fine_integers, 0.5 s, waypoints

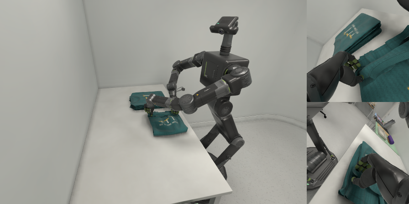R 245 -140 45, 0 4 -100, 0 100 4, 30, tips 15 24 125, 21 69 126, 4 69 125, -12 69 121, -28 71 110. L 461 -154 45, 0 -2 -100, -1 100 -2, 28, tips 15 -26 124, 21 -68 125, 4 -68 125, -12 -69 121, -28 -70 109. Base. Camera 667 966 784, -17 -86 -48, -98 19 0
24486,-13992,4542,-17,-31383,-704,2980,1546,2435,12489,2094,6913,12553,392,6917,12545,-1248,6949,12139,-2800,7139,10951,46072,-15430,4455,-111,31410,-351,2770,1477,-2551,12450,2097,-6803,12537,402,-6839,12542,-1233,-6857,12148,-2750,-7036,10919,0,0,0

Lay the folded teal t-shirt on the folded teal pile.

24770,-13430,4890,102,-31389,1109,4615,1516,1740,12460,2101,7640,12558,393,7616,12527,-1251,7684,12143,-2734,7887,10959,45055,-15071,4691,-439,31400,-1487,4532,1465,-1685,12449,2101,-7630,12540,399,-7669,12547,-1238,-7690,12156,-2758,-7865,10929,-1,-10,0
